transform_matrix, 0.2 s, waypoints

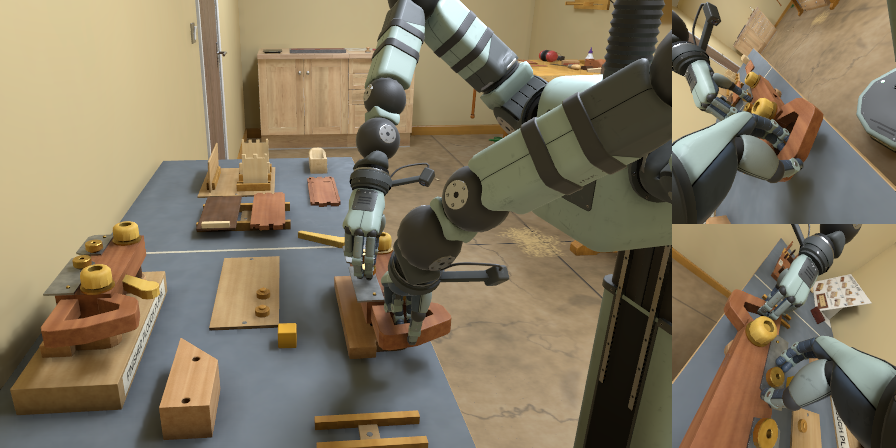R 434 -27 965, 1 0 -100, 50 86 1, 34, tips 13 15 105, 20 62 105, 5 63 105, -8 34 55. L 419 117 936, 0 0 -100, 9 100 0, 18, tips 12 -24 104, 20 -56 105, 4 -53 105, -8 -36 47. Base. Camera 675 746 1357, -22 -90 -37, -97 24 0
right matrix: -0.865 0.502 0.006 0.434 0.502 0.865 0.004 -0.027 -0.004 0.006 -1.000 0.965; gripper: 0.034; thumb: 0.013 0.015 0.105; index: 0.020 0.062 0.105; middle: 0.005 0.063 0.105; ring: -0.008 0.034 0.055
left matrix: -0.996 0.087 0.000 0.419 0.087 0.996 0.005 0.117 0.001 0.005 -1.000 0.936; gripper: 0.018; thumb: 0.012 -0.024 0.104; index: 0.020 -0.056 0.105; middle: 0.004 -0.053 0.105; ring: -0.008 -0.036 0.047
base: 0.000 0.000 0.000

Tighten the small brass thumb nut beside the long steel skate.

right matrix: -0.999 0.040 0.002 0.435 0.040 0.999 0.005 -0.027 -0.002 0.005 -1.000 0.964; thumb: 0.013 0.015 0.104; middle: 0.005 0.063 0.106
left matrix: -0.996 0.090 0.000 0.419 0.090 0.996 0.004 0.117 0.001 0.004 -1.000 0.936; gripper: 0.003; thumb: 0.013 -0.047 0.096; index: 0.019 -0.045 0.102; middle: 0.005 -0.043 0.101
